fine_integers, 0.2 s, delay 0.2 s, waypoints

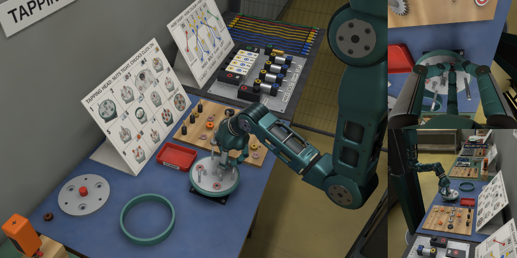R 338 -28 60, 2 5 -100, -94 33 0, 11, tips 0 -14 150, 12 7 151, -12 7 150. Base. Camera -31 573 846, 47 -56 -68, -77 -64 -1
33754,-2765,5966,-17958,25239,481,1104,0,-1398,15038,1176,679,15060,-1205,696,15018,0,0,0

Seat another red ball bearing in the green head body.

33903,-2603,5790,-18217,25654,41,0,0,-639,14642,5,-4,14287,-102,94,14419,14,-1,6
